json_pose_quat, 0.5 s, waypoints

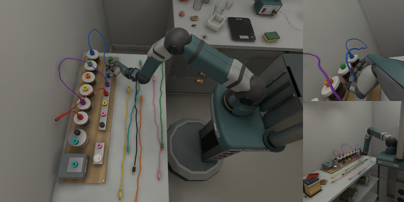R 695 -259 94, 92 22 -32, 23 -97 -1, 2, tips 19 36 106, 18 61 107, 6 45 63. Base. Camera 477 358 994, -5 -44 -90, -100 -1 6
{"arm": {"position": [0.695, -0.259, 0.094], "rotation": [0.071, -0.808, -0.090, -0.577], "gripper": 0.002, "thumb": [0.019, 0.036, 0.106], "index": [0.018, 0.061, 0.107], "middle": [0.006, 0.045, 0.063]}, "base": [0.000, 0.000, 0.000]}

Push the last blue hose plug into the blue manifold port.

{"arm": {"position": [0.695, -0.260, 0.088], "rotation": [0.071, -0.809, -0.091, -0.577], "gripper": 0.000, "thumb": [0.019, 0.050, 0.097], "index": [0.020, 0.048, 0.100]}, "base": [0.000, 0.000, 0.001]}
